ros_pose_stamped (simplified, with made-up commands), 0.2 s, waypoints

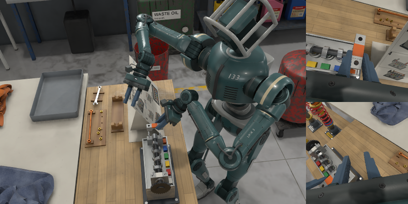R 463 -222 329, 71 26 -65, 35 -94 1, 30. L 396 -109 225, 54 -38 -75, -57 -82 0, 21. Base. Camera 968 645 1257, -43 -59 -68, -78 63 -5
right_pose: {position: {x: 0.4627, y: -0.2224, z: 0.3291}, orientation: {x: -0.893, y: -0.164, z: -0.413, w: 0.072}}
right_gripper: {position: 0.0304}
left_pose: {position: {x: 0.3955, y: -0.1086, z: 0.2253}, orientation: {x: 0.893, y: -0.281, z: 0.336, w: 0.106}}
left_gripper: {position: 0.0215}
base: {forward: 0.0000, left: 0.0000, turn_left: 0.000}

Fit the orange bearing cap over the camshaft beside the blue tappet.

right_pose: {position: {x: 0.4626, y: -0.2227, z: 0.3294}, orientation: {x: -0.893, y: -0.163, z: -0.413, w: 0.072}}
left_pose: {position: {x: 0.3983, y: -0.1144, z: 0.2156}, orientation: {x: 0.895, y: -0.274, z: 0.337, w: 0.103}}
left_gripper: {position: 0.0003}
base: {forward: -0.0002, left: 0.0003, turn_left: 0.000}
